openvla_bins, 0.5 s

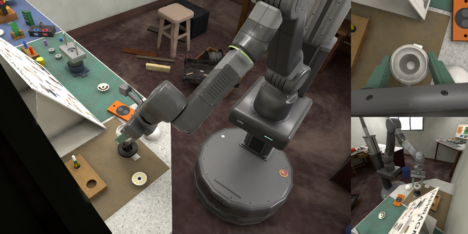R -149 44 776, -56 37 74, 40 -66 63, 56. Camera 705, 7 -67 -74

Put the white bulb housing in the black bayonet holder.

127 140 143 127 126 127 115
